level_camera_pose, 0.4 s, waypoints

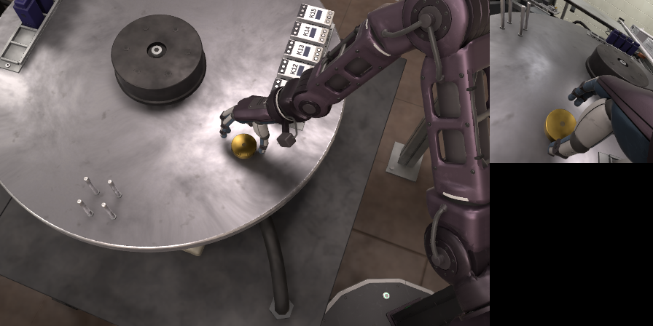R -2 861 430, -13 97 -20, -88 -2 47, 65, tips 13 1 105, 20 78 105, 5 78 105, -8 34 56, -18 32 50. Camera 892, 0 91 41, 100 0 0
R499715358487597480412498547065t500500500i500500500m500500500r500500500l500500500

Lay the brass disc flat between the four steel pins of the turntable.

R499717357487597480412498547064i500499500r500500499l501501500
